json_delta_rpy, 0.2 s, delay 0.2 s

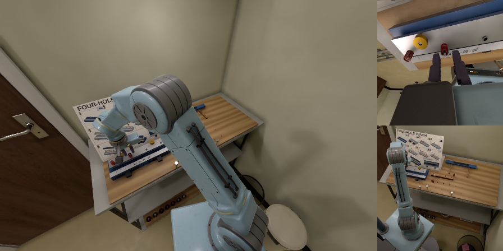R 425 383 105, -1 0 -100, 34 -94 0, 22. Head -12 45. Camera 20 168 642, 69 -14 -71, -20 -98 0

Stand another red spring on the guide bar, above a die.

{"arm": {"position": {"x": 18.1, "y": -31.8, "z": 11.9}}}
